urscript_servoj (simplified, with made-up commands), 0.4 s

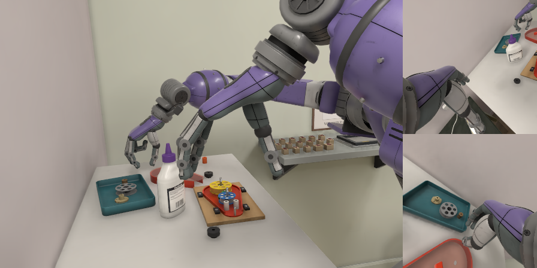R joints 132 44 -98 79 -100 57 -151, 675 -218 959, 1 0 -100, 98 18 1, 27, tips 15 26 124, 23 67 125, 6 68 125, -10 40 65. L joints -43 105 112 117 91 -89 32, 458 285 1108, 0 0 -100, -98 20 0, 96, tips 15 12 123, 21 -106 124, 4 -106 125, -13 -107 122. Torso joints 348. Base. Camera 491 721 1261, 1 -97 -23, -100 0 -5
right: servoj([2.2999, 0.7742, -1.7093, 1.3839, -1.7511, 0.9885, -2.6302])
right: rq_move(183)
right: set_thumb([0.015, 0.026, 0.124])
right: set_index([0.023, 0.067, 0.125])
right: set_middle([0.006, 0.068, 0.125])
right: set_ring([-0.010, 0.040, 0.065])
left: servoj([-0.7423, 1.8280, 1.9510, 2.0496, 1.5914, -1.5569, 0.5602])
left: rq_move(0)
left: set_thumb([0.015, 0.012, 0.123])
left: set_index([0.021, -0.106, 0.124])
left: set_middle([0.004, -0.106, 0.125])
left: set_ring([-0.013, -0.107, 0.122])
set_torso([0.348])
set_base([0.000, 0.000, 0.0000])

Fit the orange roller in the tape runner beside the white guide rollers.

right: servoj([2.3374, 1.0785, -1.7084, 1.7162, -1.8049, 1.0453, -2.5572])
right: rq_move(182)
right: set_ring([-0.010, 0.041, 0.065])
left: servoj([-0.7422, 1.8282, 1.9509, 2.0498, 1.5905, -1.5575, 0.5602])
set_base([0.000, 0.000, 0.0001])
